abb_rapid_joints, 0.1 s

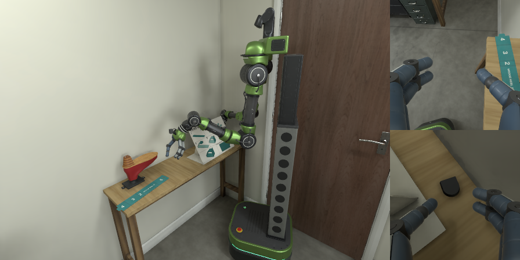R joints 38 8 73 41 -107 3, 506 -358 61, 58 29 -76, 58 -80 13, 51, tips 0 -34 145, 12 33 146, -12 33 146. L joints 29 -1 124 5 -76 114, 467 511 299, 11 66 -74, 93 -33 -16, 64, tips 0 41 146, 12 -40 146, -12 -40 147. Torso joints 733. Base. Camera -62 1404 830, 37 -86 -36, -93 -37 -6
T_ROB_R: MoveAbsJ [37.5,8.2,73.5,41.0,-106.9,2.7], vmax, fine, tool0;
T_ROB_R: g_MoveTo 50.7;
T_ROB_R: Set_thumb [0.0,-34.5,145.3];
T_ROB_R: Set_index [11.5,33.3,146.3];
T_ROB_R: Set_middle [-11.5,33.3,146.3];
T_ROB_L: MoveAbsJ [29.4,-0.9,124.3,4.6,-75.6,113.5], vmax, fine, tool0;
T_ROB_L: g_MoveTo 63.7;
T_ROB_L: Set_thumb [0.0,41.0,145.6];
T_ROB_L: Set_index [11.5,-40.0,146.4];
T_ROB_L: Set_middle [-11.5,-39.7,146.7];
Set_torso [732.9];
Set_base [0.0,0.0,0.0];

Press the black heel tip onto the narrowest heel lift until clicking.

T_ROB_R: MoveAbsJ [36.5,11.7,68.2,39.5,-110.3,-8.1], vmax, fine, tool0;
T_ROB_R: g_MoveTo 50.9;
T_ROB_R: Set_thumb [0.0,-34.1,145.4];
T_ROB_R: Set_index [11.5,32.7,146.7];
T_ROB_R: Set_middle [-11.5,32.7,146.7];
T_ROB_L: MoveAbsJ [29.4,-1.0,124.4,4.6,-75.6,113.5], vmax, fine, tool0;
T_ROB_L: g_MoveTo 64.0;
T_ROB_L: Set_thumb [0.0,41.6,145.2];
T_ROB_L: Set_index [11.5,-40.0,146.3];
T_ROB_L: Set_middle [-11.5,-40.6,146.8];
Set_base [0.0,-0.1,0.0];
